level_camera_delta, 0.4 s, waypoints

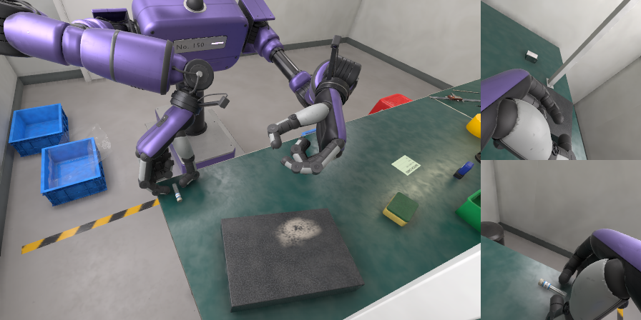R -147 585 440, 20 93 -31, -84 0 -54, 13, tips 29 54 195, 30 110 198, 11 76 130, -17 71 116, -37 68 104. L 126 398 420, -87 33 -37, -46 -24 86, 11, tips 30 -56 196, 31 -109 198, 10 -76 130, -17 -70 116, -37 -68 105. Camera 590, 6 71 70, 100 -9 0

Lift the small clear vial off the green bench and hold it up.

R500506500500500500500t500501500i500500500m500500500r500499500l500500500 L500500500500500500501t500500500i500500500m499500500r500500500l500500500
